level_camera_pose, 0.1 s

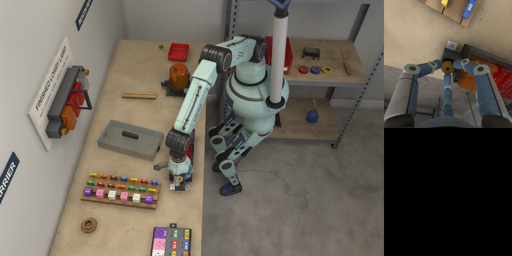R -50 1249 804, 0 100 0, 22 0 97, 27, tips 0 -22 146, 18 10 147, -20 10 147. Base. Camera 1323, 0 76 65, 100 0 0
R488812451500600500522500597027t500500500i500500500m500500500 B500500500

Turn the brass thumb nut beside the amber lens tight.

R488812451500600500522500597030i502501500m499500500
